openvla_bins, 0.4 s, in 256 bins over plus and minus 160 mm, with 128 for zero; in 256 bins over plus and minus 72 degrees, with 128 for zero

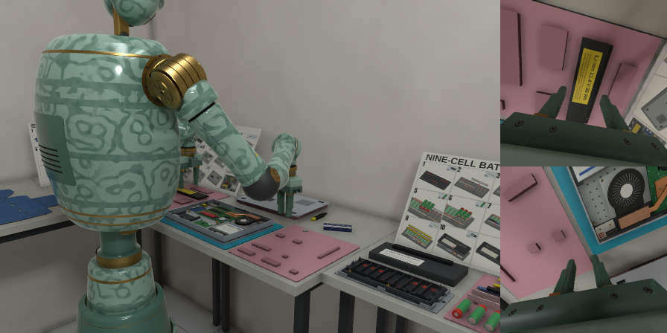R 111 144 1352, -1 98 22, -54 -19 82, 30. L -250 71 1713, -1 97 22, 70 -16 70, 63. Base. Camera 506, 1 -97 -22

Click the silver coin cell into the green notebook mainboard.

169 133 119 128 174 138 79 128 128 128 128 128 128 146 128 128 128
